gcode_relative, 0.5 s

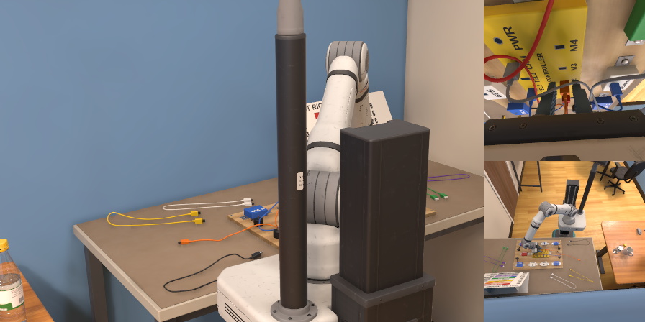R 464 -301 875, -4 55 -84, -100 -7 0, 24. Base. Camera -1044 737 1576, 85 -43 -29, -46 -89 -3

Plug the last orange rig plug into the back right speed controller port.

G91 G1 X0.9 Y-2.4 Z51.7 A1.4 B3.1 C-6.2 S23.8
